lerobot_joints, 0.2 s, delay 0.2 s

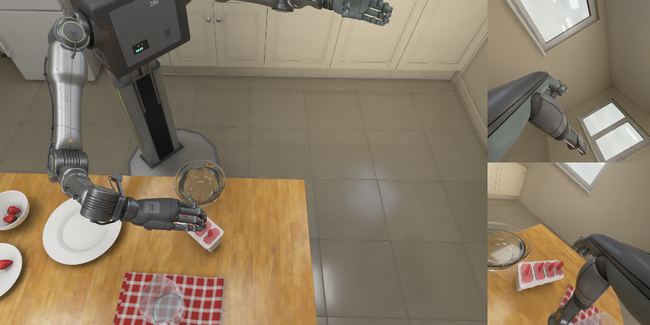R joints 43 41 78 75 -86 -40, 749 -368 211, 12 16 -98, 57 79 20, 114, tips 18 -27 139, 25 138 140, 5 139 140, -15 139 136, -33 136 113. L joints 27 63 111 22 -33 136, 734 456 523, 73 -67 17, -67 -74 -7, 114, tips 18 13 147, 25 -124 148, 5 -124 149, -15 -125 145, -33 -123 122. Torso joints 826. Camera 1194 -516 1138, -41 39 -82, 69 73 0
{"right_j1.pos": 43.4, "right_j2.pos": 41.2, "right_j3.pos": 77.6, "right_j4.pos": 75.2, "right_j5.pos": -86.1, "right_j6.pos": -40.2, "right_grip.pos": 100, "right_thumb_x.pos": 17.7, "right_thumb_y.pos": -26.7, "right_thumb_z.pos": 138.6, "right_index_x.pos": 25.2, "right_index_y.pos": 138.4, "right_index_z.pos": 139.6, "right_middle_x.pos": 4.8, "right_middle_y.pos": 138.7, "right_middle_z.pos": 140.4, "right_ring_x.pos": -14.8, "right_ring_y.pos": 139.4, "right_ring_z.pos": 136.1, "right_little_x.pos": -33.2, "right_little_y.pos": 135.7, "right_little_z.pos": 113.1, "left_j1.pos": 26.5, "left_j2.pos": 62.7, "left_j3.pos": 111.1, "left_j4.pos": 22.3, "left_j5.pos": -32.6, "left_j6.pos": 136.0, "left_grip.pos": 100, "left_thumb_x.pos": 17.9, "left_thumb_y.pos": 12.6, "left_thumb_z.pos": 147.0, "left_index_x.pos": 25.1, "left_index_y.pos": -124.1, "left_index_z.pos": 148.4, "left_middle_x.pos": 4.7, "left_middle_y.pos": -124.5, "left_middle_z.pos": 149.1, "left_ring_x.pos": -14.9, "left_ring_y.pos": -125.3, "left_ring_z.pos": 144.7, "left_little_x.pos": -33.4, "left_little_y.pos": -123.0, "left_little_z.pos": 122.4, "t1.pos": 826.1}

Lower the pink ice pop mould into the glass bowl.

{"right_j1.pos": 44.2, "right_j2.pos": 37.3, "right_j3.pos": 79.4, "right_j4.pos": 73.3, "right_j5.pos": -93.1, "right_j6.pos": -56.1, "right_grip.pos": 100, "right_thumb_x.pos": 18.2, "right_thumb_y.pos": -27.4, "right_thumb_z.pos": 138.1, "right_index_x.pos": 25.3, "right_index_y.pos": 138.7, "right_index_z.pos": 138.8, "right_middle_x.pos": 4.8, "right_middle_y.pos": 138.7, "right_middle_z.pos": 140.6, "right_ring_x.pos": -14.8, "right_ring_y.pos": 139.5, "right_ring_z.pos": 136.0, "right_little_x.pos": -33.3, "right_little_y.pos": 136.6, "right_little_z.pos": 112.4, "left_j1.pos": 26.5, "left_j2.pos": 62.7, "left_j3.pos": 111.1, "left_j4.pos": 22.3, "left_j5.pos": -32.6, "left_j6.pos": 136.0, "left_grip.pos": 100, "left_thumb_x.pos": 17.9, "left_thumb_y.pos": 12.6, "left_thumb_z.pos": 147.0, "left_index_x.pos": 25.1, "left_index_y.pos": -124.1, "left_index_z.pos": 148.4, "left_middle_x.pos": 4.7, "left_middle_y.pos": -124.5, "left_middle_z.pos": 149.1, "left_ring_x.pos": -14.9, "left_ring_y.pos": -125.3, "left_ring_z.pos": 144.7, "left_little_x.pos": -33.4, "left_little_y.pos": -123.0, "left_little_z.pos": 122.4, "t1.pos": 826.1}
